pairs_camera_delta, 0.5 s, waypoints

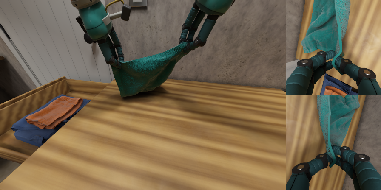R 133 -146 289, -14 53 84, -8 -85 52, 0, tips 0 -8 145, 12 4 147, -12 3 147. L -83 -109 317, 20 55 81, 2 82 -57, 0, tips 0 10 146, 12 -4 147, -12 -4 148. Base. Head 6 34. Camera 1060, 0 -83 -56

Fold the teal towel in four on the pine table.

R: position x=+13 y=-26 z=-62 rotation rx=-0.1 ry=+0.1 rz=+0.2 thumb thumb_x=+0 thumb_y=+27 thumb_z=-17 index index_x=+0 index_y=-22 index_z=-12 middle middle_x=+0 middle_y=-22 middle_z=-12 | L: position x=+10 y=-42 z=-59 rotation rx=+0.0 ry=+0.1 rz=+0.1 thumb thumb_x=+0 thumb_y=-29 thumb_z=-17 index index_x=+0 index_y=+24 index_z=-14 middle middle_x=+0 middle_y=+24 middle_z=-14 | base forward=+0 left=+0 turn_left=+0.0 | head pan=-0.6 tilt=+0.1
